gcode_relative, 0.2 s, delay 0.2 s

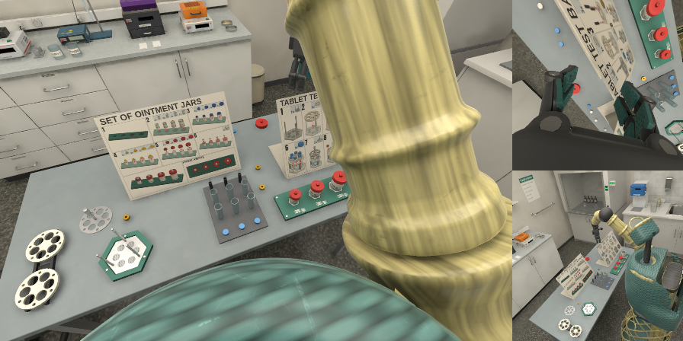R 743 -405 1195, -1 -1 -100, -69 72 0, 74. Base. Head -20 51. Camera 121 -25 1601, 59 -21 -78, -34 -94 0

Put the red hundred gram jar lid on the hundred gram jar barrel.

G91 G1 X36.5 Y11.6 Z-26.3 A-0.2 B0.1 C7.6 S73.8
